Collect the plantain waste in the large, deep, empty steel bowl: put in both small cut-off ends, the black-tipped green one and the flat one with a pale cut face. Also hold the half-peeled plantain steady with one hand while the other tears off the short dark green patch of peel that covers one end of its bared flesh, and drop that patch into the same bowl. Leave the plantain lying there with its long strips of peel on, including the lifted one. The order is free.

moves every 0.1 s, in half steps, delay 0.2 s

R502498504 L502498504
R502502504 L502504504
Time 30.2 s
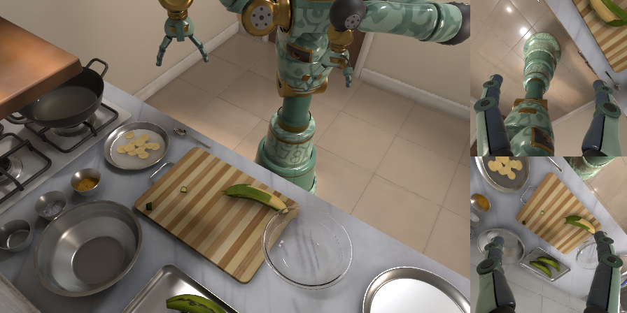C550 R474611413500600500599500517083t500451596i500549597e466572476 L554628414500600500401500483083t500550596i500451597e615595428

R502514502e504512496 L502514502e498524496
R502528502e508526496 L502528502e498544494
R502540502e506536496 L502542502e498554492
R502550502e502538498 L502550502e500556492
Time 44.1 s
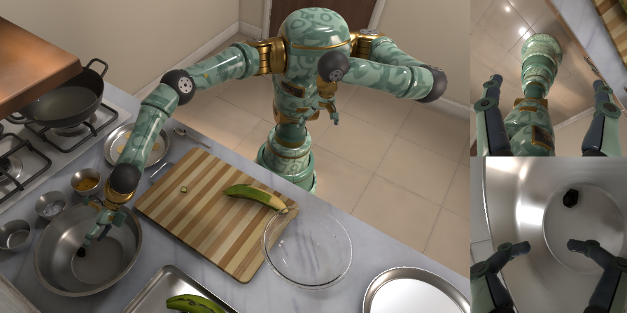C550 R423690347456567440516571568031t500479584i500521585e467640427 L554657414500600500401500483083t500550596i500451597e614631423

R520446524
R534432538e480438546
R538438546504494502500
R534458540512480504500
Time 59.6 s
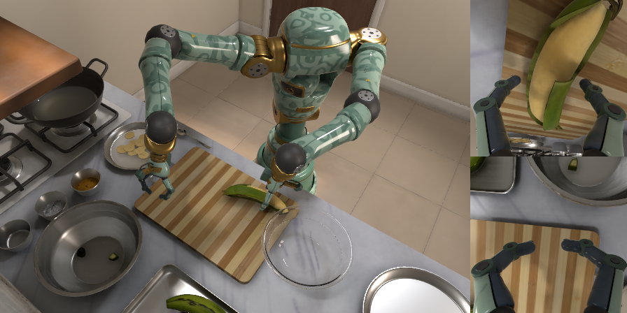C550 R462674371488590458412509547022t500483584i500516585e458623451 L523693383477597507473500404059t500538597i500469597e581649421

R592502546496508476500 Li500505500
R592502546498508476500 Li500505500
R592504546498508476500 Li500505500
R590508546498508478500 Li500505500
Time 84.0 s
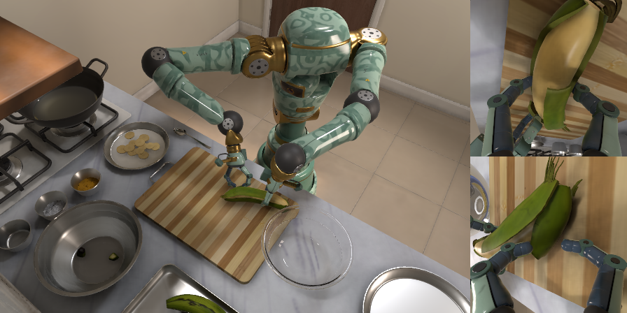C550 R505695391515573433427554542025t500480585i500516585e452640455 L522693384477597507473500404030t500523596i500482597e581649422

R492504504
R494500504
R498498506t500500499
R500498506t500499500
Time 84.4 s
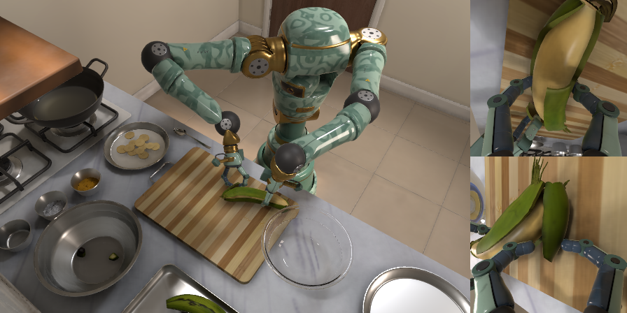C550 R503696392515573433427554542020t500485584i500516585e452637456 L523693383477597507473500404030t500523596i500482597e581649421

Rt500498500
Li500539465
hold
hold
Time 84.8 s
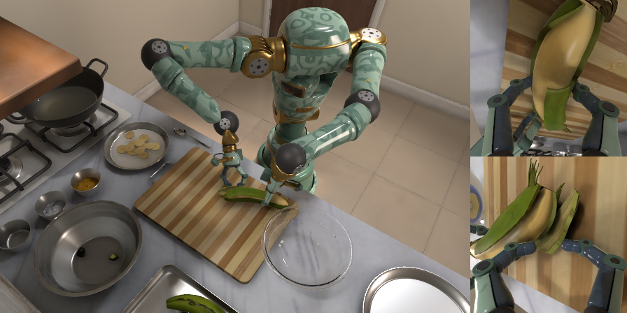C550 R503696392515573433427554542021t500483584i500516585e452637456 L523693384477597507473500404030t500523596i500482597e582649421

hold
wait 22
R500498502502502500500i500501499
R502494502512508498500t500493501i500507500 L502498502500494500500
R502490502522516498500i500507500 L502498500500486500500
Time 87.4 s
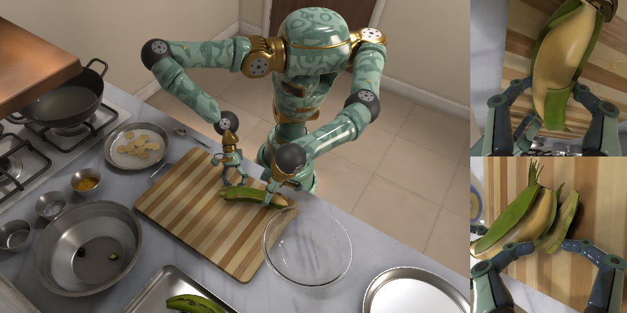C550 R503696392514573434427553543022t500483584i500516585e452637456 L523693384477597507473500404030t500523596i500482597e581649421

R502490502528520500500t500495500e502522482 L502498498500484502500
R500490502530520498500 L502498498498484502500
R500490502530520498500 L502498498498484500500
R502488502528520498500 L502496498500484500500
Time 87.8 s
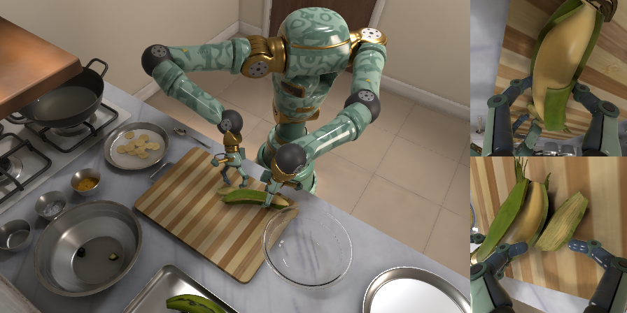C550 R503694392508585448435544562035t500477585i500522585e453640453 L522693382476597504484500401030t500523596i500482597e582649421

R504488502528520500500 L502496498500484500500
R502488502528522500500 L500498500500484500500
R500488502528522498500
R500490504528520498500
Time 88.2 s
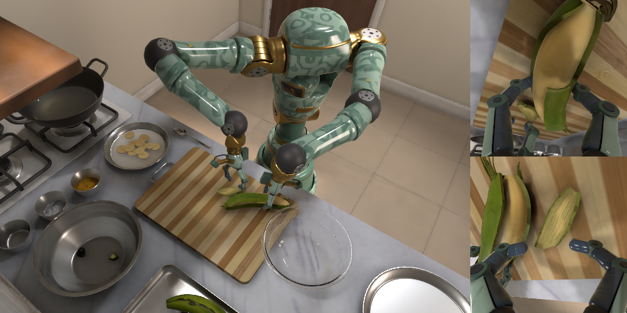C550 R503693392502594466447529579035t500476584i500523585e458628445 L522693381476597501496500400030t500523596i500482597e582649421

R500490504528520498500
R500490502528520498500
R500490502528520500500
R502490504528518500500
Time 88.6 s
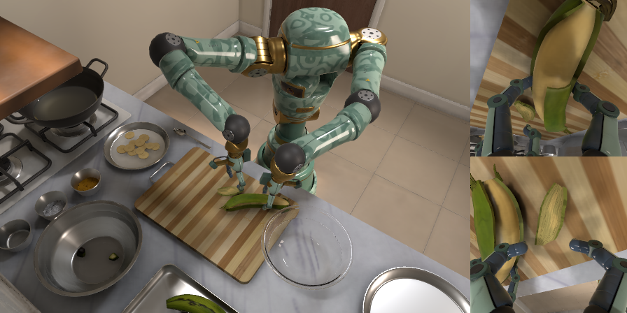C550 R503691393500599487460512591035t500476584i500523585e463623441 L522693381476597501497500400030t500523596i500482597e582649421

R502492504518512498500
hold
hold
hold
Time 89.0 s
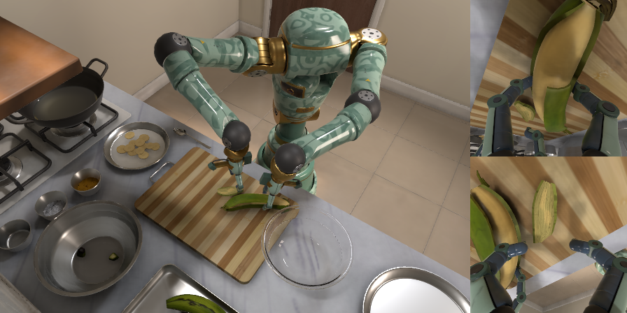C550 R503690393501600500469500595035t500476584i500523585e465621438 L522693381476597501497500400030t500523596i500482597e582649421

L504496502
hold
hold
hold
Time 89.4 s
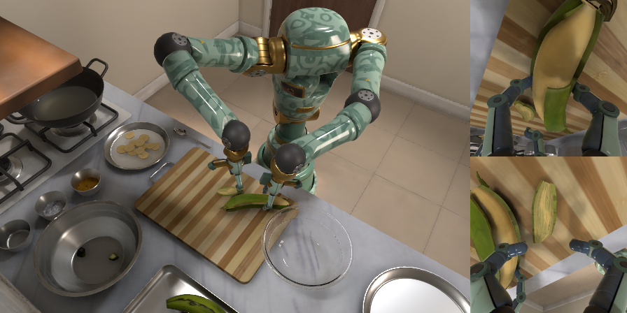C550 R503690393501600500469500595035t500476584i500523585e465621438 L522693381476597501497500400030t500523596i500482597e582649421

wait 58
Lt500474491
hold
hold
Lt500473490
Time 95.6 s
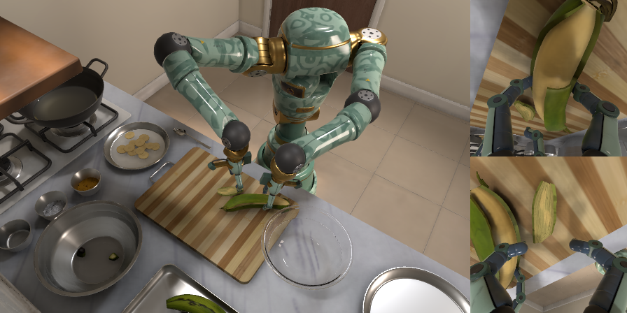C550 R503690393500600500469500595035t500476584i500523585e465621438 L522693381476597501497500400030t500524596i500483597e582649421

Lt500472489
hold
hold
hold
hold
hold
hold
hold
hold
hold
hold
hold
hold
hold
hold
hold
hold
hold
hold
hold
Li500538466
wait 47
Li500538467
hold
hold
hold
hold
hold
hold
hold
hold
hold
hold
hold
hold
hold
hold
hold
hold
hold
hold
hold
hold
hold
hold
hold
hold
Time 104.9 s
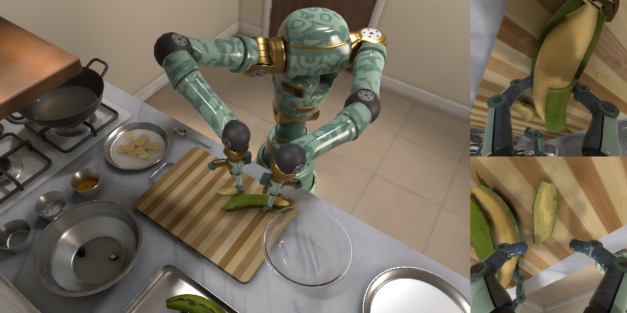C550 R503690393500600500469500595035t500476584i500523585e465621438 L522693381476597501497500400030t500524596i500483597e582649421

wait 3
R500500502500502502500 L504498504500498500500
R496504500500514502500t500498500i500502500 L512498504500494500500
R490508496500524500500 L518498504500490500500
R488510496500528500500i500502500 L514498504500492500500
R490512496498528500500
R492520498498524500500 L504496504
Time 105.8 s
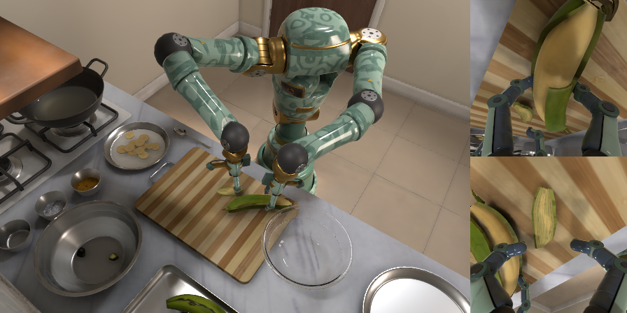C550 R501691392500600500480500598038t500475584i500524585e466622437 L524693381476597500502500400030t500524596i500483597e585648421

R494526500500516500500
R498526500
R500524502
hold
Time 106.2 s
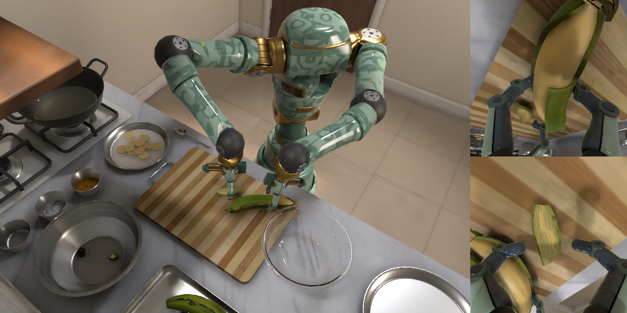C550 R499696391500600500495500600039t500475584i500525585e466623436 L524693381476597500502501400030t500524596i500483597e585648421

R502502504
hold
hold
hold
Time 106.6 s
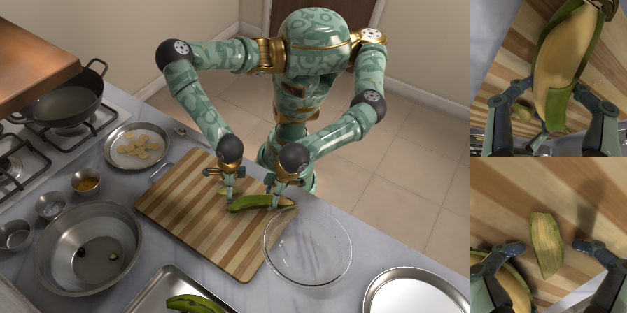C550 R499699391500600500495500600039t500474584i500525585e466624435 L525693381476597500502501400030t500524596i500483597e585648421

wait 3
Rt500506500i500495500
hold
Ri500495500
Ri500495500
Ri500495500
Rt500501500i500495500
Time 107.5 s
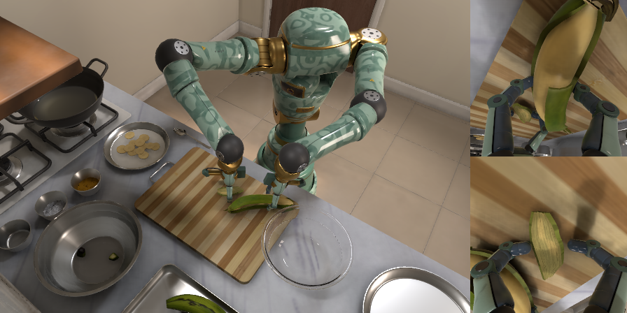C550 R499699391500600500495500600029t500480584i500520585e466624435 L524693381476597500502501400030t500524596i500483597e585648421

Rt500503500i500495500
Rt500504500i500495500
Rt500501499i500497498
Rt500503498i500494497
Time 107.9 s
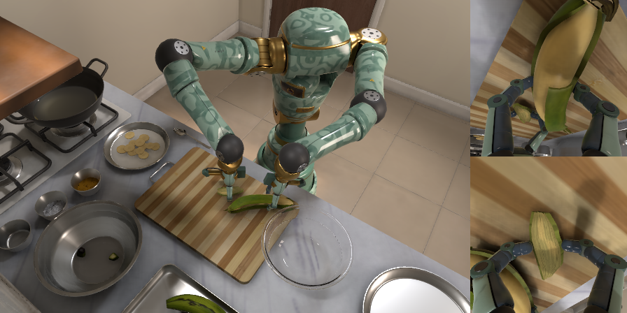C550 R499699391500600500495500600023t500481585i500515585e466624435 L525693381476597500502501400030t500524596i500483597e585648421

hold
Rt500504499i500494498
Rt500503500i500495499
Rt500503501i500497502
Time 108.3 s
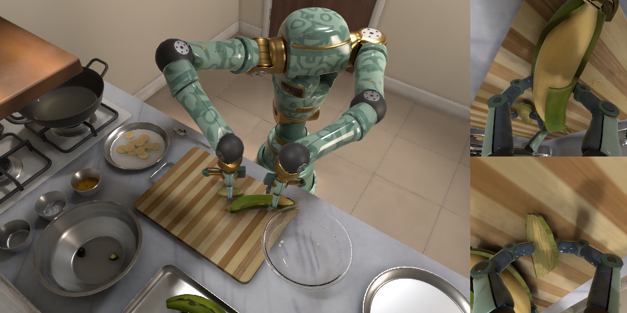C550 R499699391500600500495500600015t500484583i500510583e466624435 L525693381476597500502501400030t500524596i500483597e585648421

Rt500503501
Rt500504501i500497502 Li500538468
Rt500504501i500496501
Rt500505500i500495500
